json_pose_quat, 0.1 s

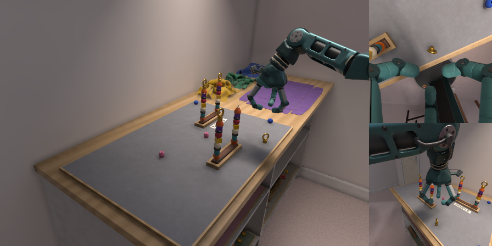R 522 -125 149, -2 -6 -100, -82 -57 5, 38, tips 0 -27 136, 24 14 136, -24 14 137. Base. Camera 259 738 510, 52 -73 -44, -81 -59 2
{"arm": {"position": [0.522, -0.125, 0.149], "rotation": [0.032, 0.886, -0.462, 0.007], "gripper": 0.038, "thumb": [0.000, -0.027, 0.136], "index": [0.024, 0.014, 0.136], "middle": [-0.024, 0.014, 0.137]}, "base": [0.000, 0.000, 0.000]}

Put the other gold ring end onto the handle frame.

{"arm": {"position": [0.518, -0.137, 0.102], "rotation": [0.021, 0.898, -0.438, 0.023], "gripper": 0.039, "middle": [-0.024, 0.013, 0.137]}}
